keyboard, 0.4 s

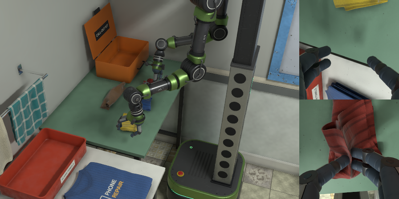R 58 1353 1965, 1 100 1, 34 -1 94, 0, tips 0 -7 143, 12 10 145, -12 9 145. L -107 1308 1460, -43 89 16, 84 46 -30, 59, tips 0 38 145, 12 -37 147, -12 -38 147. Base. Camera 1401, 1 60 80, 100 -1 0

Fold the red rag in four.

R> a1 r4 w1
